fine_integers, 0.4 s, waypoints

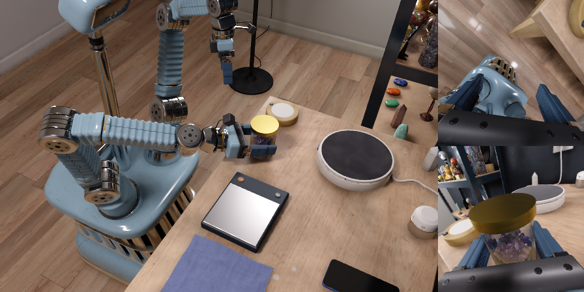R 539 -18 927, 76 62 -18, 63 -78 0, 70. L 311 191 944, 14 -11 -98, 51 -84 17, 94. Camera 804 -837 1743, -32 63 -70, 89 46 1
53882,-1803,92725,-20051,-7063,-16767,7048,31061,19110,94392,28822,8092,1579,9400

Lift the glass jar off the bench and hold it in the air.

53778,-1833,95763,-20018,-7064,-16795,6053,31029,19086,94408,28825,8091,1584,9400
